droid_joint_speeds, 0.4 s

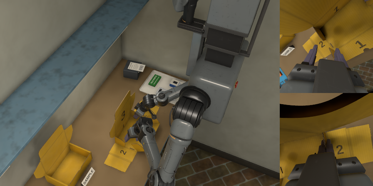R joints 2 16 -46 85 12 -59 40, 424 -102 34, 41 -1 -91, -4 -100 0, 6. L joints 0 33 -52 112 -5 -73 14, 348 120 118, 38 -1 -93, -70 -65 -28, 58. Torso joints 626. Base. Camera -88 1005 1603, 27 -61 -74, -91 -42 2

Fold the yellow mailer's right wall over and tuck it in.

[0.00, 0.00, 0.00, 0.00, 0.00, 0.00, 0.00, 1.00, -0.38, -0.42, 0.77, -0.01, -1.29, -0.26, -0.82, 0.38, 0.000, 0.000, 0.000, 0.000]
